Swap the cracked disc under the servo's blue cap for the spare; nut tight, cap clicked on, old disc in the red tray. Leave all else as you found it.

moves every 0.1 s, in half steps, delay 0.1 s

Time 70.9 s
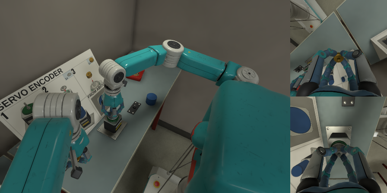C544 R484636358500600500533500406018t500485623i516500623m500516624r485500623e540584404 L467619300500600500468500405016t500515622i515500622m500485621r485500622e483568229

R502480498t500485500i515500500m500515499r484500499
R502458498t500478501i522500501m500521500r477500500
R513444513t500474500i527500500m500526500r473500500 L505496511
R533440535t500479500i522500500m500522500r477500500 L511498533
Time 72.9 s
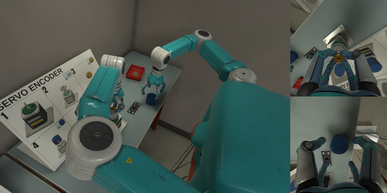C544 R530642405500600500533500406085t500451623i549500623m500549623r451500623e586585451 L485631358500600500468500405016t500515622i515500622m500485621r485500622e485575286

hold
hold
L502498498
R502498498 L502500498
L502504498
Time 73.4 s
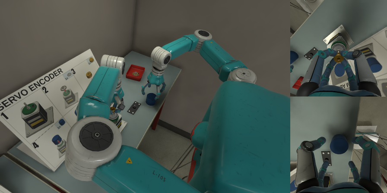C544 R530642405500600500533500406085t500451623i549500623m500549623r451500623e586585451 L485631358500600500468500405016t500515622i515500622m500485621r485500622e485575285

L502508498
L502510500
L502508500
L502506498
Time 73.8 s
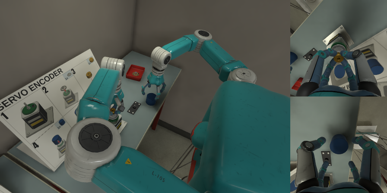C544 R530642405500600500533500406085t500451623i549500623m500549623r451500623e586585451 L485634358500600500468500405016t500515622i515500622m500485621r485500622e485576285

L500504498500502500500
L500502500500512500500
L502498500500526500500
L502498500500546500500
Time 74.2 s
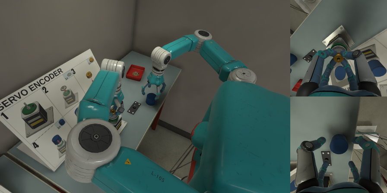C544 R530642405500600500533500406085t500451623i549500623m500549623r451500623e586585451 L485635358500600500462500407016t500515622i515500622m500485621r485500622e485577285

R500498500 L502498500500568500500
L502498500500590500500
L502498500500606500500
L502498500500612500500
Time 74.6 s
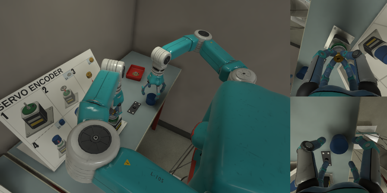C544 R530642405500600500533500406085t500451623i549500623m500549623r451500623e586585451 L485635358500600500426500433016t500515622i515500622m500485621r485500622e485578285

L502498500500614500500
L502498498500614500500
L502498498500614498500
L502498498500614500500
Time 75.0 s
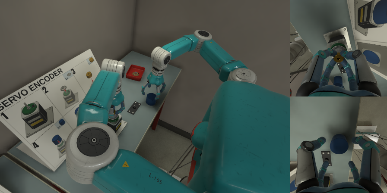C544 R530642405500600500533500406085t500451623i549500623m500549623r451500623e586585451 L485635358500600500402500520016t500515622i515500622m500485621r485500622e484580285

L502498498500614500500
L502498498498614500500
L502498498498614500500
L502498498500614500500
